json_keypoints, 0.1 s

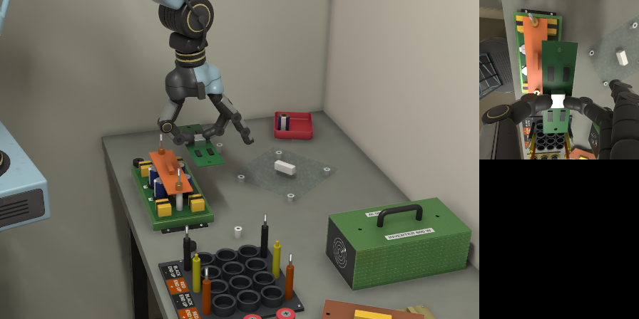R 538 -7 166, 9 -3 -100, 97 -23 9, 17, tips 0 -23 158, 30 100 175, 0 17 159, -30 97 176. Base. Camera -179 -1329 922, 46 75 -47, 86 -52 2
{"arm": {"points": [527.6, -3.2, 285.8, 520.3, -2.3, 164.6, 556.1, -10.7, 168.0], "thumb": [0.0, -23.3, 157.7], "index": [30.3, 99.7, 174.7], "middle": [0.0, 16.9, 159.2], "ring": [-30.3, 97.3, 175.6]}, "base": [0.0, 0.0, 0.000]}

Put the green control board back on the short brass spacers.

{"arm": {"points": [501.8, 38.3, 276.7, 501.1, 38.2, 156.2, 522.4, 33.2, 158.1], "thumb": [0.0, -7.5, 149.0], "index": [30.3, 99.3, 174.9], "middle": [0.0, -6.9, 145.4], "ring": [-30.3, 96.8, 175.9]}, "base": [-0.1, 0.0, 0.000]}
